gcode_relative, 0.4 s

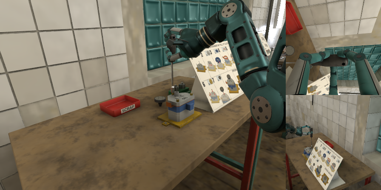R 535 -111 293, 99 -9 -7, 1 -59 81, 30, tips 0 -20 150, 18 10 150, -26 15 150. Base. Camera 31 353 346, 79 -51 -34, -57 -82 -8

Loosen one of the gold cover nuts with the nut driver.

G91 G1 X-2.9 Y-0.4 Z8.0 A0.4 B-0.6 C15.3 S15.7
